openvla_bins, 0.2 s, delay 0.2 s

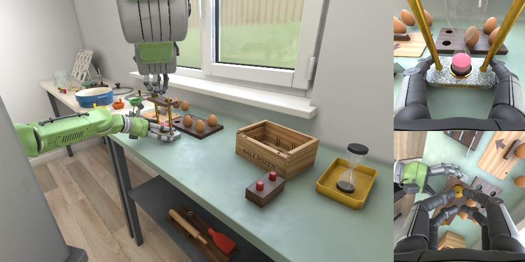R -154 -157 844, 4 90 43, 34 -41 84, 11, tips 18 -14 144, 18 13 144, -18 10 143, -18 -10 143. L -144 -7 872, 68 9 73, 68 29 -67, 102, tips 18 63 149, 18 -55 151, -18 -72 146, -18 79 143. Base. Camera 390, -4 -90 -43

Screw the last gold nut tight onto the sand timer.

128 128 128 128 128 128 80 128 125 128 128 126 128 128 128 128 128 127 128 128 128 128 128 128 128 176 128 128 128 128 128 128 128 127 127 128 128 128 128 128 128
